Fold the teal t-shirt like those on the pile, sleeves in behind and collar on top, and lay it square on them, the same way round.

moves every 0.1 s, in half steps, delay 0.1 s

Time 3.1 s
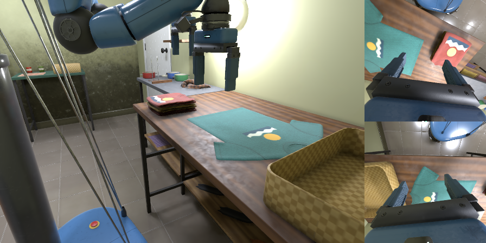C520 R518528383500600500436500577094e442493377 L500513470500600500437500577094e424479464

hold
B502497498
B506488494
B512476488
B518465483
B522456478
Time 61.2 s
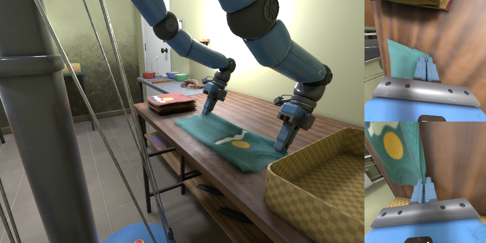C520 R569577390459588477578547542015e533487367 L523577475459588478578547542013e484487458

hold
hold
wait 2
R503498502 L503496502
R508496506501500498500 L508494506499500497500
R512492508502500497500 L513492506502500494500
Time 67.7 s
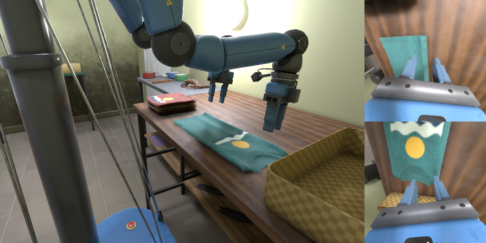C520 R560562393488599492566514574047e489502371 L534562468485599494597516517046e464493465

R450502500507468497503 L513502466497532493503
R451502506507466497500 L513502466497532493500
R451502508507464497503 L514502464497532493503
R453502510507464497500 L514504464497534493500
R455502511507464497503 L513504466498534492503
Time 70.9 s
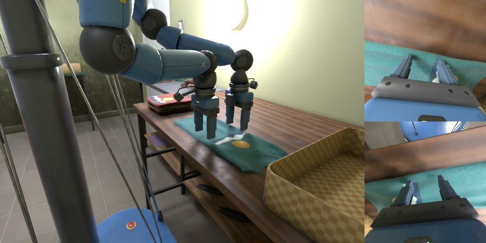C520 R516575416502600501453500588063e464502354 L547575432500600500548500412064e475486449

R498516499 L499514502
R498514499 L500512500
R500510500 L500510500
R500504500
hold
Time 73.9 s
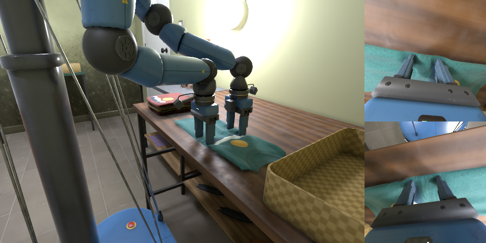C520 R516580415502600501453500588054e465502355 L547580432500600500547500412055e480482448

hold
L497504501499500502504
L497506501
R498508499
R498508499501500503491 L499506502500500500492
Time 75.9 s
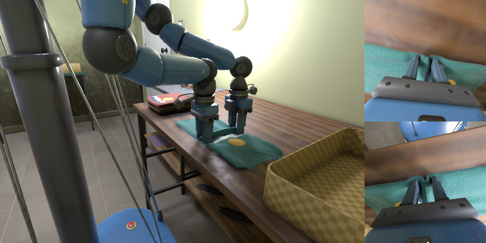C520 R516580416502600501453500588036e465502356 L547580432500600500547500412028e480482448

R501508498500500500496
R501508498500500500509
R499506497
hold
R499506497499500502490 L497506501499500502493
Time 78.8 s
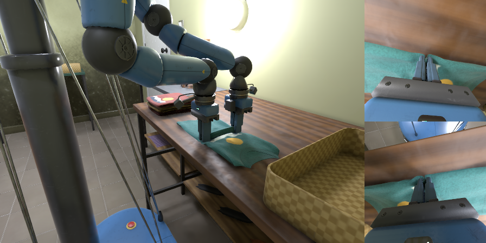C520 R516580415502600501452500588008e465502355 L547580432500600500548500412007e479483448

R499506497
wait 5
L500504500
hold
hold
hold
L500506500
hold
hold
R498508499 L499504502
hold
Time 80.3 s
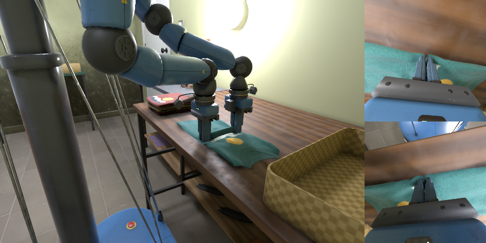C520 R516580416502600501453500588008e465502355 L547580432500600500548500412007e479483448

L500506500
R499506497
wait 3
R498508499
hold
hold
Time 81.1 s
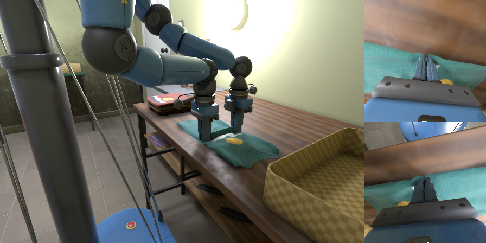C520 R516580415502600501452500588008e465502356 L547580432500600500548500412008e479483448

hold
R499506497
hold
hold
hold
R498508499
hold
hold
hold
R499506497
hold
hold
hold
R498508499
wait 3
R499506497
hold
hold
R498504499 L500504500
R498492499e502486501 L500492500e503484499
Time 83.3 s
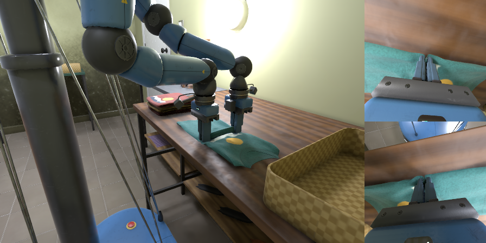C520 R516580415502600501452500588008e465502355 L547580432500600500548500412008e479483448

R501474498e502468501 L500474500e503466499
R500460500e500458500 L500458500e499460502
R498454499e500458500 L497454501e496462502
R498458499e500458500 L497458501e502458501
R500472500e502466501 L498472499e508458498
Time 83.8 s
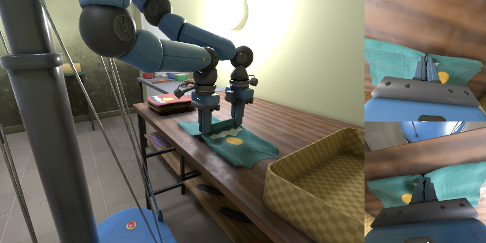C520 R516571415501600501452500588008e465494355 L547571432500600500548500412007e478475448

R500490500 L500488500e507478500
Le502496501
hold
hold
hold
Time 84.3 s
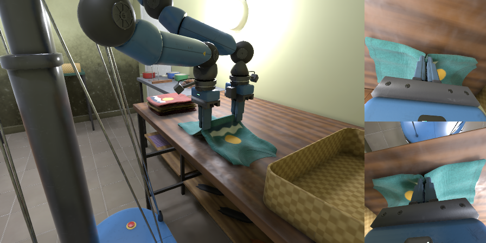C520 R516569415501600501453500588008e465490356 L547568432500600500548500412007e479470448

R497490501 L500490500
R499480502 L500482500
R500476500 L500476500499502502500
R500474500 L497474501
R500470500501500498500 L498470499
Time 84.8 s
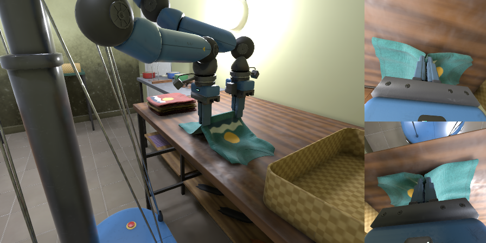C520 R516564415501600501453500588008e465489355 L547563432500600500547500412007e476473449

R498466499 L498466499
R498464499 L500464500
R500464500 L500464500
R500462500498500499500 L500462500
R500460500499500497500 L500460500
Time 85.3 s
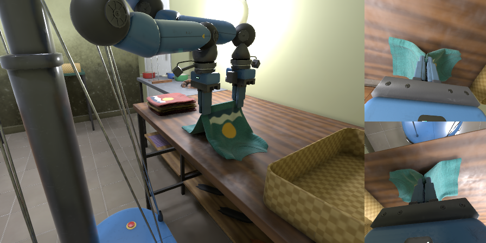C520 R516555415502600501453500588008e464489353 L547554432500600500547500412007e472475450

R500460500 L500460500499500502500
R500460500 L500460500
R500460500 L500460500
R500460500 L500460500
R500460500501500498500 L500460500
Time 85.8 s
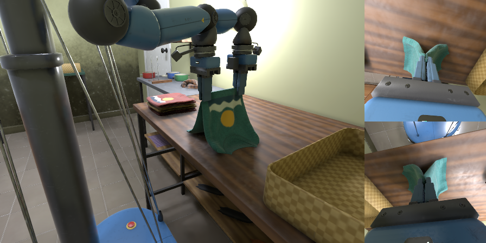C520 R516543415503600501452500588008e463489353 L547543432499600499547500412007e470477450

R500462500 L500462500
R498464499 L500466500
R499466502 L500466500
R499470502 L498468499499500502500
R500472500 L498472499
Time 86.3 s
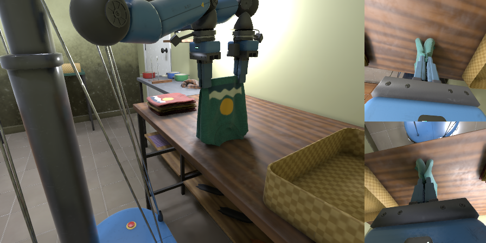C520 R516533415504600502452500588008e464489353 L547533432499600499547500412007e470477451

R500476500501500498500 L500476500
R498480499 L502480501
R498488499 L500488500
hold
hold
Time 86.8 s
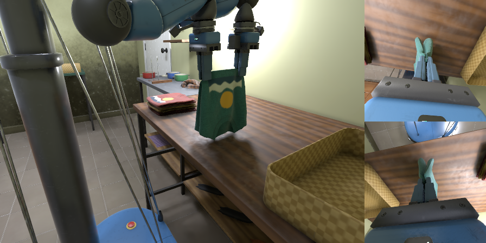C520 R516528415505600503452500588008e464489354 L547528432498600499547500412007e470477451

hold
hold
hold
hold
hold
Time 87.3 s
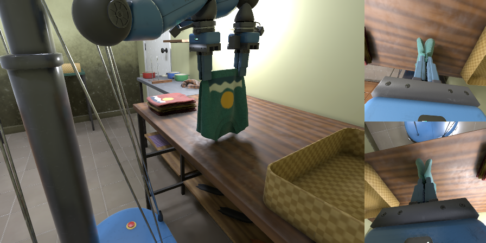C520 R516528415505600503452500588008e464489354 L547528432498600499547500412007e470477451

hold
hold
hold
hold
L500498500
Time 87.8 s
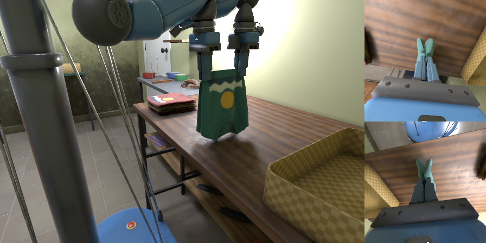C520 R516528415505600503452500588008e464489354 L547528432498600499547500412007e470477451

hold
hold
hold
hold
hold
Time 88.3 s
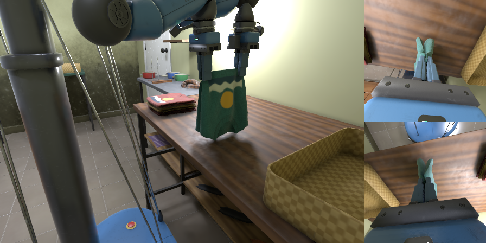C520 R516528415505600503452500588008e464489354 L547528432498600499547500412007e470477451

hold
hold
hold
hold
hold
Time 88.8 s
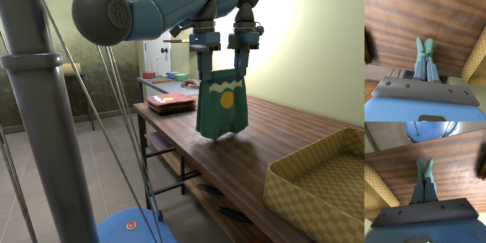C520 R516528415505600503452500588008e464489354 L547528432498600499547500412007e470477451

hold
R501498498498496499500 L501498503500496500500
R504496498496492499500 L498496506498490499500
R505494496496490499500 L499494509497488498500
R505492496497488498500 L498492511497488498500
R506492499497488498500 L497492512497488498500
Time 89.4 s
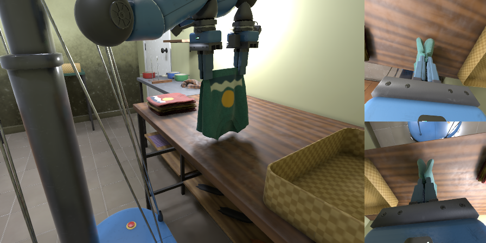C520 R517527415506600500446503584008e465489355 L547527434500600497554497416007e469478452

R506492499495486497500 L497492512495486497500
R508492498495484497500 L496492514495484497500
R508492498495484497500 L496492514496484495500
R510490499495484497500 L494492516496482495500
R509490501495482497500 L495490518495480497500
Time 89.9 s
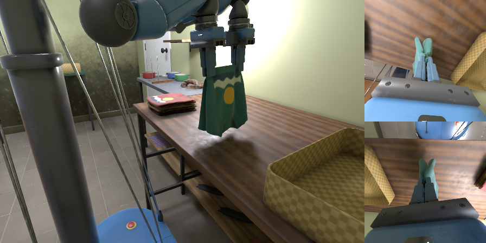C520 R519525414509600497435508576008e466490356 L546525437504600493564492424007e466480454

R511490502495480497500 L494490520495480497500
R513490502494478494500 L492490519496478495500
R514488504494478494500 L493488522496476495500
R513488506494476494500 L491488525494476494500
R514488507494474494500 L490488527496476492500
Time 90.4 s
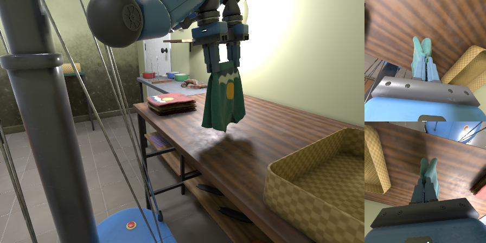C520 R523522415515599494420515558008e469490359 L544522444511599490580485442007e460483458

R517488511494474494500 L488488528496474492500
R517488514496474492500 L487488530496472492500
R516488515496472492500 L486488532497472493500
R518486517496472492500 L486488532497472493500
R518486519496472492500 L486488532498470492500
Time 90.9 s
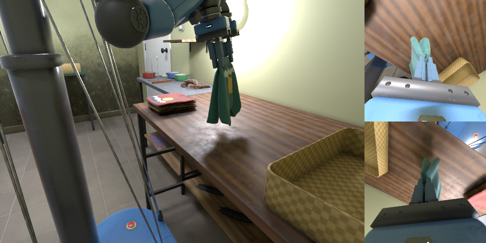C520 R527519419522597494410523537008e471490361 L541519452520597491590478462007e453485460

R520488520496472492500 L486488532498470492500
R519488522497472493500 L485488531498472492500
R519488522498470492500 L483488529499470494500
R521488523498470492500 L484488528499470494500
R519488525500470493500 L484488528500470493500
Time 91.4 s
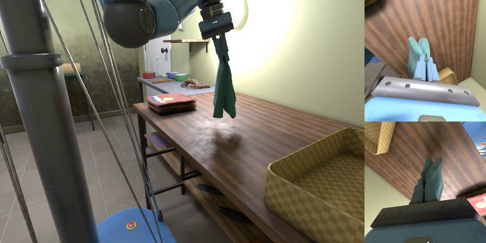C520 R533516425530595499405530510008e473491364 L536516460529596496595471490007e445488461

R520488528499470494500 L483488529502470494500
R519488529499472494500 L483490529502470494500
R519490529502472494500 L485490526501470496500
R516490530502474494500 L485490523501472496500
R516490527501476496500 L486492522501476496500
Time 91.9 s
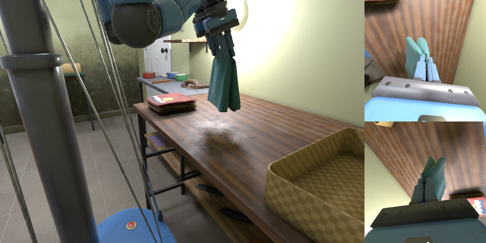C520 R538512434535593508408536482008e476491369 L532512469535594507592465519007e438489462

R514492526501478496500 L488494518502478497500
R513494523499480497500 L489492517502480497500
R512494522499484497500 L490494515501482498500
R508494520501486498500 L491496513501484498500
R508496517501486498500 L492496512501486498500
